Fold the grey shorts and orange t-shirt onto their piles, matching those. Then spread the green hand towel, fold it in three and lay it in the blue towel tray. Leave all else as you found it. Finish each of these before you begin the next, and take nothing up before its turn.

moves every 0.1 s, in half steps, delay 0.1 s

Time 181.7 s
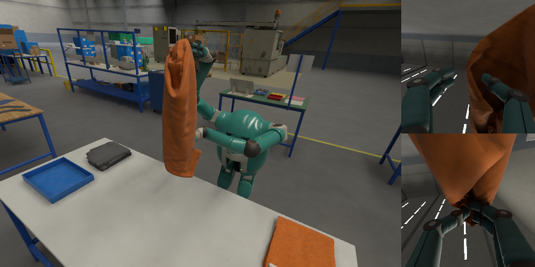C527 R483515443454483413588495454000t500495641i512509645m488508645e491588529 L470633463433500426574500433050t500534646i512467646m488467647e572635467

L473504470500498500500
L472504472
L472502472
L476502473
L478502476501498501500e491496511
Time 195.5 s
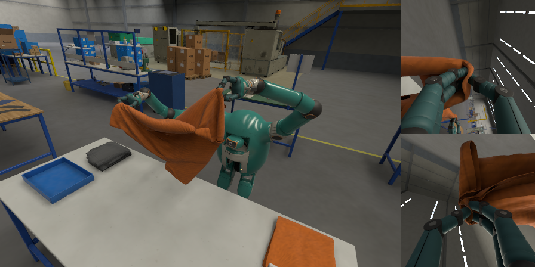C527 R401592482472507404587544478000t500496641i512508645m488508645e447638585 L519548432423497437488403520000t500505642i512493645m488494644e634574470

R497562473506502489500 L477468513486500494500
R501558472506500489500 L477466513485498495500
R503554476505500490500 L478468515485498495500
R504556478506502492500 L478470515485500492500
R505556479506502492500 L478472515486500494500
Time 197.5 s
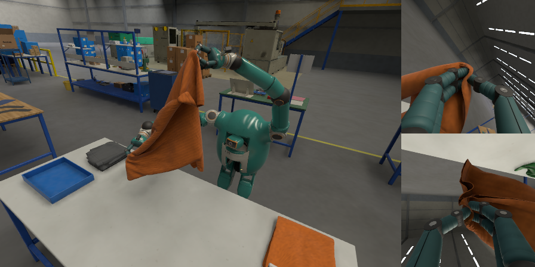C527 R417653455481539410598505482000t500496641i512508645m488508645e450659573 L493520447423487438470422554000t500505642i512493645m488494644e601567488

R523532484505502490500 L484490509494498500500
R517522489 L490492507496500498500
R510512493500500497500t500514493i500485493m500486493
Rt500499500i500498498m500498498
Rt500486504i500508501m500509501
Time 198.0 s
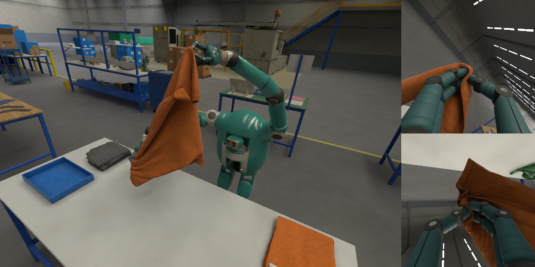C527 R422660452483542411598500481000t500496641i512509645m488508645e451662571 L490518449423486438468424557000t500505642i512493645m488494644e598567490

Rt500484504i500510501m500510501
Rt500484504i500511502m500511502
Rt500494501i500505501m500505501
Rt500499500m500501500
Rt500497500i500504500m500504500
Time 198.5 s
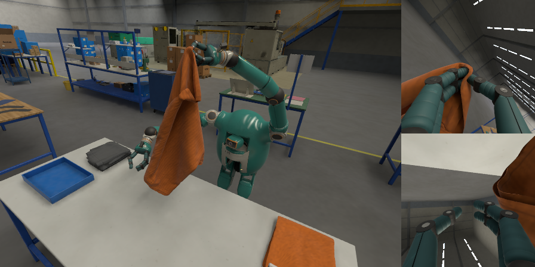C527 R422660452483542411598500481022t500479646i512519647m488519647e451662571 L490518449423486438468424557000t500505642i512493645m488494644e598567490

hold
Ri500504500
hold
Rt500496500i500504500m500503500
Rt500494500i500506500m500505500
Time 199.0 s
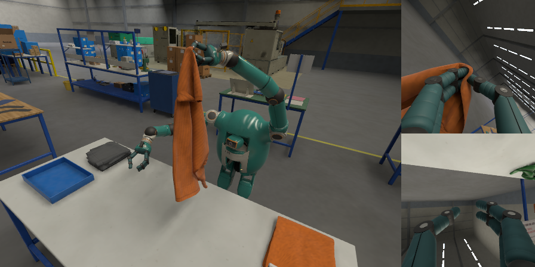C527 R422660452483542411598500481029t500476646i512523647m488523647e451662571 L490518449423486438468424557000t500505642i512493645m488494644e598567490

Rt500495500i500505500m500505500
hold
hold
hold
Rt500496500i500504500m500504500
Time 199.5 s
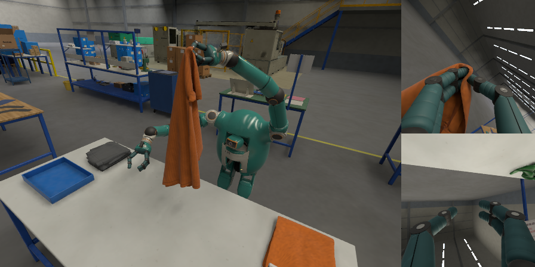C527 R422660452483542411598500481040t500471646i512528647m488528647e451662571 L490518449423486438468424557000t500505642i512493645m488494644e598567490

Rt500495500i500505500m500505500
hold
hold
hold
hold
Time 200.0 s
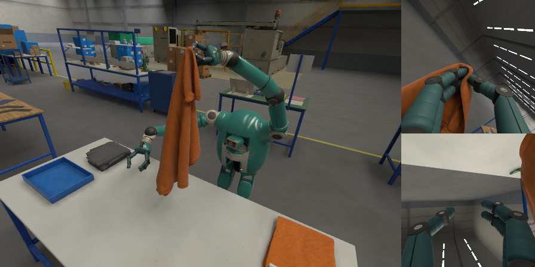C527 R422660452483542411598500481049t500466646i512533647m488532647e451662571 L490518449423486438468424557000t500505642i512493645m488494644e598567490

R499500501
R497498511
R496496522496502501500
R497494538491504502500 L499498501
R496492549489506502500
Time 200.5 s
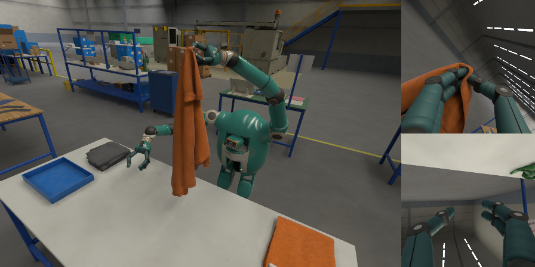C527 R421659455481540410598500480049t500466646i512533647m488533647e451663577 L490518449423486438468424557000t500505642i512493645m488494644e598567490

R496488555487506504500
R500488557487506504500
R507486556486506502500
R515484552486508502500
R522480548487506504500
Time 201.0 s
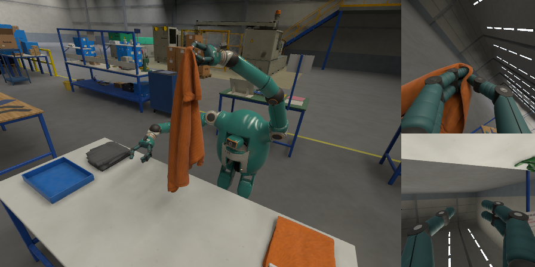C527 R421656470475528407597500474049t500466646i512533647m488533647e452666594 L490518449423486438468424557000t500505642i512493645m488494644e597567490

R525478545490504504500
R526478544491504502500
R526476544491504502500
R528474545491504502500
R528472545491504502500
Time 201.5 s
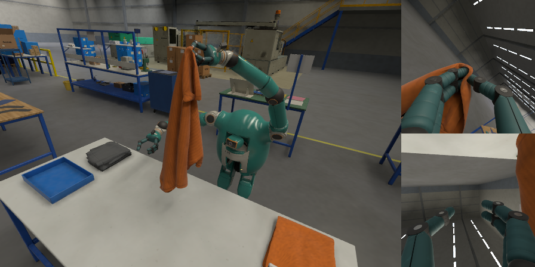C527 R428649483470519407595500469049t500466646i512533647m488533647e455668606 L490518449423486438468424557000t500505642i512493645m488494644e597567490

R528470545493504504500
R526468544493504504500
R525468539493504501500
R524470535493504501500e513516518
R517478528494504503500
